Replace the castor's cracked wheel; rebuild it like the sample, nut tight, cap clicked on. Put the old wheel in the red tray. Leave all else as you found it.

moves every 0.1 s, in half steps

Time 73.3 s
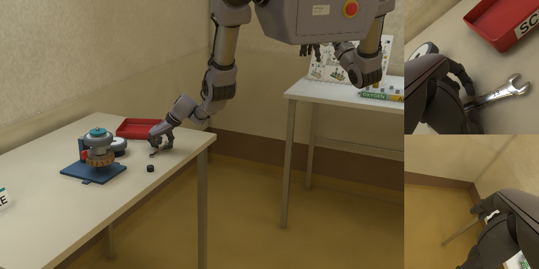C522 R611603727500600500466500594096t515488623i526605624m505606625r484606622l460602603e638598639 L458685671500600500598500481012t516473608i522436610m505457568r488458560l473461554e513599601

L500498500t500499500i500499500m500500506r500502506l500502505
L500490500m500500505r500501504l500500504
L500478500l500500503
L500468500
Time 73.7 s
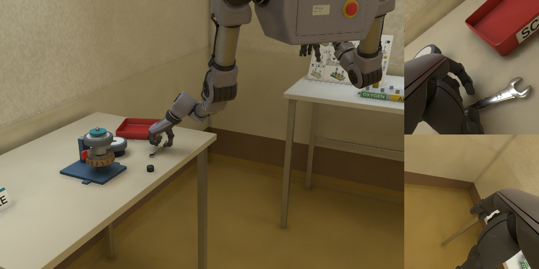C522 R611603727500600500466500594096t515488623i526605624m505606625r484606622l460602603e638598639 L458682671500600500598500481011t516472608i522435610m505457574r489460565l473462559e514600599

L500460497r500500501
L491446489
L480434478
L461424457
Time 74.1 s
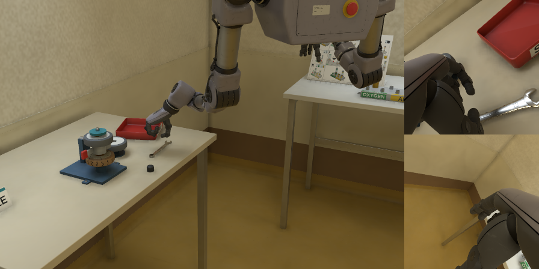C522 R611603727500600500466500594096t515488623i526605624m505606625r484606622l460602603e639598639 L455670668500600500598500481010t516472608i522435610m505457574r489460566l473463560e515602593

L446424440
L435428426
L429432421
L426440418
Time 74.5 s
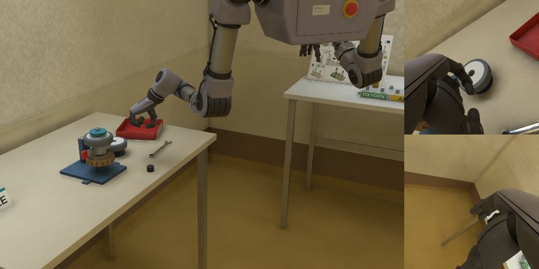C522 R611603727500600500466500594096t515488623i526605624m505606625r484606622l460602603e639598639 L442655653500600500598500481010t516472608i522435610m505457574r489460566l473463560e508605579

L425444417
L425450414
L422452411
L422458411
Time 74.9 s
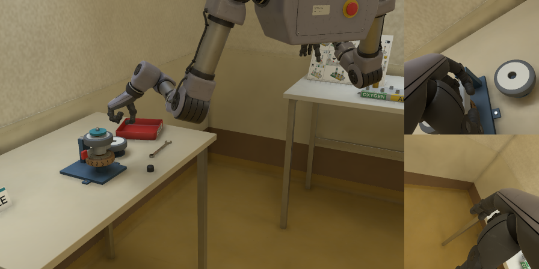C522 R611603727500600500466500594096t515488623i526605624m505606625r484606622l460602603e639598639 L426645635500600500598500481010t516472608i522435610m505457574r489460566l473463560e491602560

L423462415
L432470424
L442478433
L461490454
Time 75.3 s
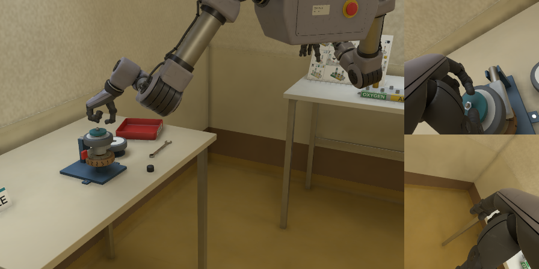C522 R611603727500600500466500594096t515488623i526605624m505606625r484606622l460602603e639598639 L413639620500600500598500481010t516472608i522435610m505457574r489460566l473463560e473589541

L474500472
L487514488
L496524496
L501528499
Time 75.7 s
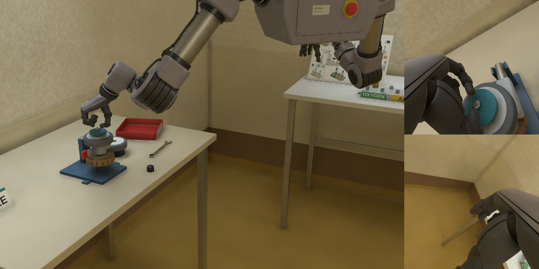C522 R611603727500600500466500594096t515488623i526605624m505606625r484606622l460602603e638598639 L410642617500600500598500481010t516472608i522435610m505457574r489460566l473463560e470586538

L501522501
L500514500
hold
hold
hold
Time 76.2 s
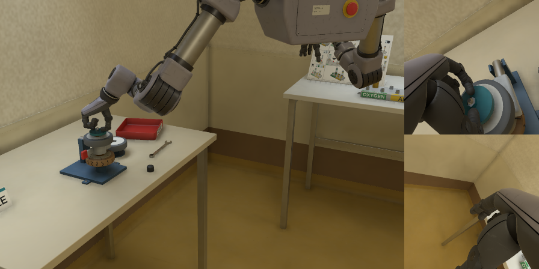C522 R611603727500600500466500594096t515488623i526605624m505606625r484606622l460602603e638598639 L410645617500600500598500481010t516472608i522435610m505457574r489460566l473463560e472588539

L493498485
L485498472500502500500
L477498481499508501500
L477500503500512500500
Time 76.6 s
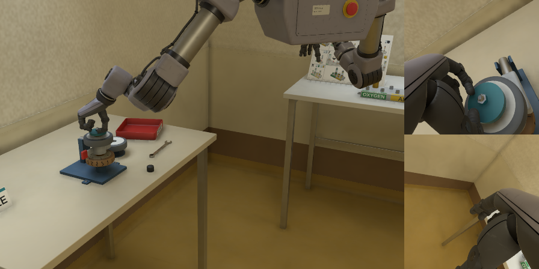C522 R611604727500600500466500594096t515488623i526605624m505606625r484606622l460602603e638598639 L407644613500600499598500479010t516472608i522435610m505457574r489460566l473463560e469584536

L489498526500516500500
L506498534500516500500
L521500536500516500500
L528500538503516500500t503499501
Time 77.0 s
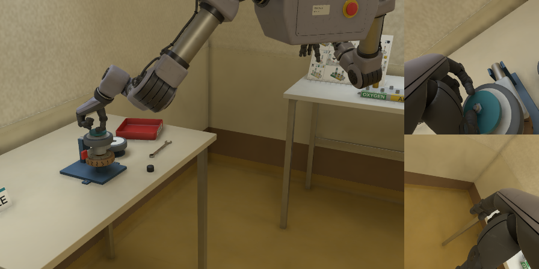C522 R611604726500600500466500594096t515488623i526605624m505606625r484606622l460602603e638598639 L407644618500600499595500468012t510473608i522435610m505457574r489460566l473463560e470585539

L537500522503516500500
L538500492501516501500t505497500
L516502466500516500500t501499500
L491500463500516500500
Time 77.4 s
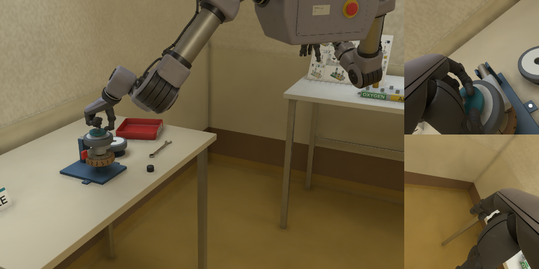C522 R611603727500600500466500594096t515488623i526605624m505606625r484606622l460602603e639598639 L414644618499600500590500457010t517471609i522435610m505457574r489460566l473463560e470583533

L474498469500516500500t499500500
L470500471499516499500i500502499
L464500491499516499500
L467500523501516499500i500502499
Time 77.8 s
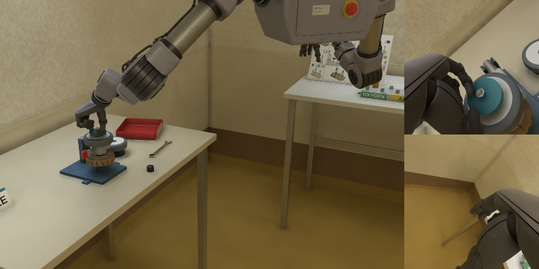C522 R611604727500600500466500594096t515488623i526605624m505606625r484606622l460602603e638598639 L408644613500600499584500446010t516471609i522436610m505457574r489460566l473463560e463574529

L488498538501516501500
L515500534500516500500
L532500528500516500500
L539500526501516499500t503500500
